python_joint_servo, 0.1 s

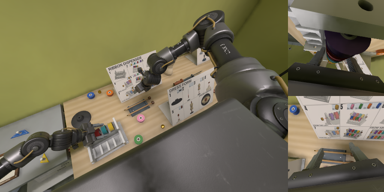R joints 95 34 -125 119 -42 -36 -37, 529 -197 177, 47 17 -87, 34 -94 1, 78. L joints 40 48 -74 116 -39 -15 42, 387 117 95, 11 -69 -72, 99 7 9, 64. Torso joints 854. Base. Camera 114 -31 738, 51 -25 -83, -44 -90 0
right.servo_j([1.660, 0.600, -2.176, 2.070, -0.731, -0.632, -0.651])
right.gripper.move(0.078)
left.servo_j([0.699, 0.839, -1.296, 2.029, -0.686, -0.260, 0.736])
left.gripper.move(0.064)
torso.move(0.854)
base.move(0.000, 0.000, 0.000)

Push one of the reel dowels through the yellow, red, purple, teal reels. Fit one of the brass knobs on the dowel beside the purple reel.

right.servo_j([1.646, 0.651, -2.179, 2.053, -0.661, -0.584, -0.834])
right.gripper.move(0.075)
left.servo_j([0.724, 0.849, -1.287, 2.073, -0.716, -0.272, 0.785])
